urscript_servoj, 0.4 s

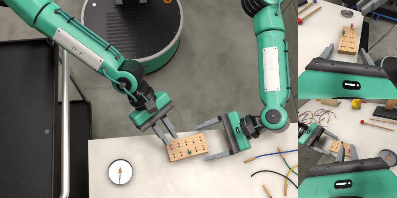R joints 105 9 -119 69 75 -23 -134, 829 76 100, 66 47 -58, 58 -81 1, 18. L joints 77 24 -75 33 137 -73 94, 837 188 24, 14 -86 -48, -99 -16 0, 86. Torso joints 461. Camera 991 1 912, -32 3 -95, 9 100 1
servoj([1.8283, 0.1534, -2.0695, 1.2110, 1.3041, -0.4091, -2.3307]) # right
rq_move(212) # right
servoj([1.3489, 0.4215, -1.3100, 0.5696, 2.3871, -1.2736, 1.6379]) # left
rq_move(56) # left
set_torso([0.461])

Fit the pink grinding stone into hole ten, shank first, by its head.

servoj([1.9058, 0.2170, -2.0498, 1.3237, 1.3147, -0.4577, -2.3135]) # right
servoj([1.3519, 0.4312, -1.3052, 0.5675, 2.3859, -1.2868, 1.6360]) # left
